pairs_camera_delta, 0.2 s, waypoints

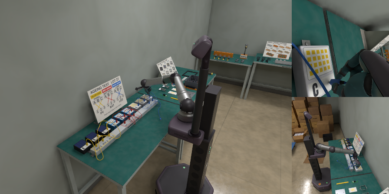R 38 -27 2099, 39 78 49, -13 -48 87, 0, tips 17 36 124, 16 58 125, 6 45 65, -10 43 58, -22 41 52. Base. Camera 1040, 0 -88 -47

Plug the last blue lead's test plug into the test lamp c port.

position x=+1 y=+2 z=+1 thumb thumb_x=+2 thumb_y=+15 thumb_z=-5 index index_x=+2 index_y=-14 index_z=-5 middle middle_x=+0 middle_y=+0 middle_z=-1 ring ring_x=-1 ring_y=+0 ring_z=-1 little little_x=+0 little_y=+1 little_z=-1
